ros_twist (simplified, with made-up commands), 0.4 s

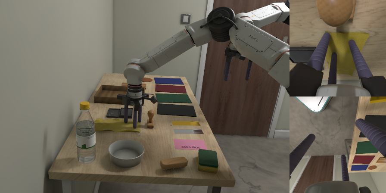R 435 1 212, 0 0 -100, 0 100 0, 116. L 662 438 13, 0 0 -100, -85 53 0, 57. Camera -96 1147 540, 65 -67 -36, -70 -71 5

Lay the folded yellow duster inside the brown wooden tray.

right_twist: {linear: {x: 0.000, y: 0.000, z: 0.000}, angular: {x: 0.00, y: 0.00, z: 0.00}}
right_gripper: {position: 0.116}
left_twist: {linear: {x: 0.002, y: 0.008, z: 0.001}, angular: {x: -0.01, y: 0.00, z: 0.00}}
left_gripper: {position: 0.050}
